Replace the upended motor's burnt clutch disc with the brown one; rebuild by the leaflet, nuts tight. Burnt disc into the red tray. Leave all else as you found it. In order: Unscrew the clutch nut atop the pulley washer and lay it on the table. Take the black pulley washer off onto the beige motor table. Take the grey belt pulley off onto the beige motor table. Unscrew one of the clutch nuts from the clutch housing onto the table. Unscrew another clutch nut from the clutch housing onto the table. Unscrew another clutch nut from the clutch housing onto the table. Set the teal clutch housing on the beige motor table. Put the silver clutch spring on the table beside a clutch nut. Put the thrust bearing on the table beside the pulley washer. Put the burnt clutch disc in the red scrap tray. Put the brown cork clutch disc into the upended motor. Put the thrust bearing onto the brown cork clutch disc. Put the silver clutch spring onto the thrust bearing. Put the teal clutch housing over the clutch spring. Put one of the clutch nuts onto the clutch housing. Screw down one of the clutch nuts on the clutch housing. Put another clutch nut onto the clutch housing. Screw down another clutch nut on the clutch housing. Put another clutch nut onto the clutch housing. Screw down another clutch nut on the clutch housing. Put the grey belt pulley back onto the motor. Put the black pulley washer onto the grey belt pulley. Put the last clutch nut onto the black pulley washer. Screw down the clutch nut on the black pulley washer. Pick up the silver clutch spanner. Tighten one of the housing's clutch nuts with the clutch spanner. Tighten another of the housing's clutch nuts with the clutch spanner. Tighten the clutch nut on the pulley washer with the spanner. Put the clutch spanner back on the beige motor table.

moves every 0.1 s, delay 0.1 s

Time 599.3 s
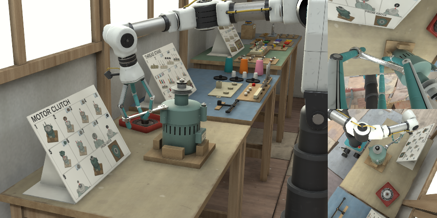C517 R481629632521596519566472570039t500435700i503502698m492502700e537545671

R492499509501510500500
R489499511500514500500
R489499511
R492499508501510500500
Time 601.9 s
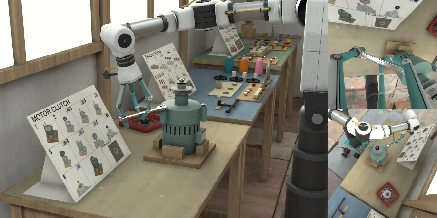C517 R479629631521596519566472570039t500435700i503503698m492502699e536545669

R496496488
hold
hold
R501499500
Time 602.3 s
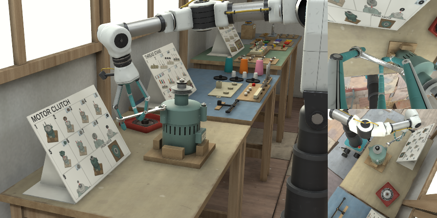C517 R477628627521596519566472569039t500434700i501502698m491501699e534545664

hold
Rt500499500
R501499499500499500500
R501494500500500500500
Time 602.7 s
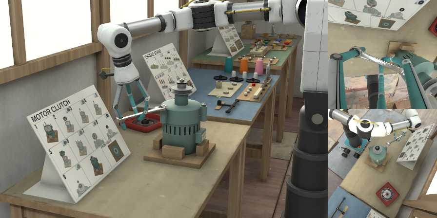C517 R477628627521596519566472569039t500434700i501502698m491501699e534545664

R500485502500501500500
R498476509500505500500
R496472519501511500500
R494472528501517500500
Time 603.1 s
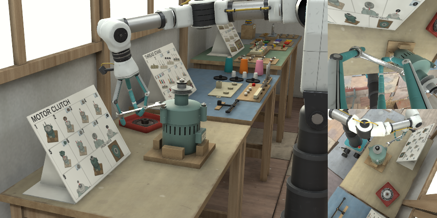C517 R477623629522596518568472567040t500434700i501502698m490501699e535543666

R493474534500520500500
R494475537500522500500
R495476538500522500500
R496480539501522500500
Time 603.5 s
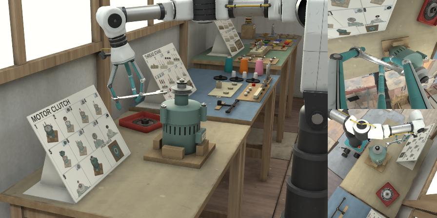C517 R475614641525596512583472549040t500434700i501502698m490501699e536539671

R498484539501522500500
R499489540501522500500
R501494541500522500500
R502497541500522500500
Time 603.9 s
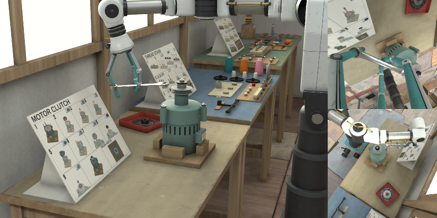C517 R474609655527596505593472524040t500434700i501502698m490501699e539536677

R504499541500522500500
R505499541501522500500
R506499541501522500500
R507498541500522500500
